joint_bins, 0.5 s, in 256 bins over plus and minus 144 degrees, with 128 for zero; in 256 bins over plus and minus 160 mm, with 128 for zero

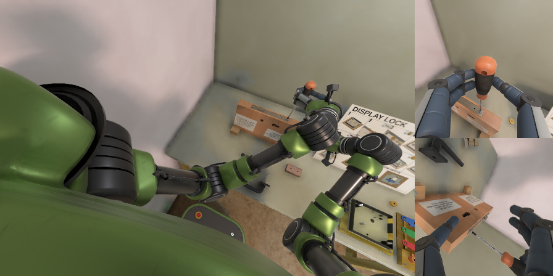R joints 12 13 111 32 -104 -104, 547 -138 232, 6 91 -41, -47 39 79, 90, tips 0 -54 145, 12 53 147, -12 53 146. L joints -45 25 106 -32 -63 127, 634 -89 371, 84 41 -35, 44 -90 -2, 25, tips 0 21 144, 12 -21 146, -12 -21 146. Torso joints 637. Base. Camera 92 28 825, 43 22 -88, 46 -89 0

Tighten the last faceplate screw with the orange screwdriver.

128 128 128 128 128 128 181 128 128 128 128 128 128 128 128 128 127 130 125 123 126 132 20 128 128 128 128 128 128 128 128 128 128 128 128 128
